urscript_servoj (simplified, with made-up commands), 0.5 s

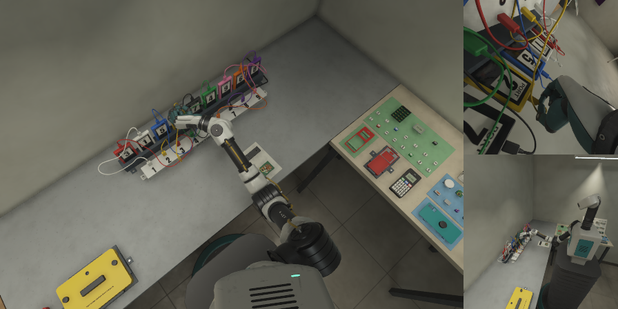R joints 27 11 83 74 -39 -148, 696 -203 191, 100 -8 0, 8 100 -1, 0, tips 15 39 107, 19 52 109, 7 45 63, -10 44 56, -22 42 51. Torso joints 423. Base. Camera 97 -10 1143, 29 -24 -93, -62 -78 1
servoj([0.4639, 0.1985, 1.4418, 1.2889, -0.6723, -2.5829])
rq_move(255)
set_thumb([0.015, 0.039, 0.107])
set_index([0.019, 0.052, 0.109])
set_middle([0.007, 0.045, 0.063])
set_ring([-0.010, 0.044, 0.056])
set_little([-0.022, 0.042, 0.051])
set_torso([0.423])
set_base([0.000, 0.000, 0.0000])

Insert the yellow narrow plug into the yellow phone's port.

servoj([0.4555, 0.2000, 1.4484, 1.2843, -0.6744, -2.5751])
set_thumb([0.021, 0.057, 0.094])
set_index([0.023, 0.036, 0.094])
set_middle([0.007, 0.045, 0.064])
set_ring([-0.010, 0.042, 0.058])
set_little([-0.021, 0.041, 0.052])
